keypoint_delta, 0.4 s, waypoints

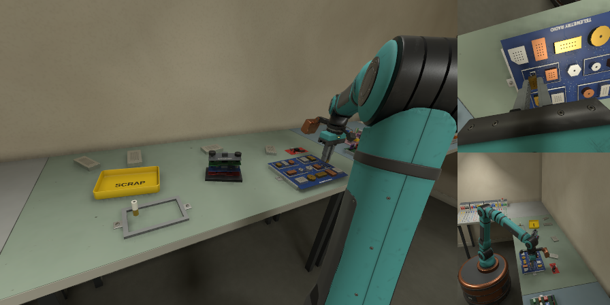R 452 376 787, 0 100 0, -89 0 -46, 15. Base. Camera 436, 4 44 90, 100 -8 0

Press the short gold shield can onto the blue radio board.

R501506500487501494513501507 B500500500
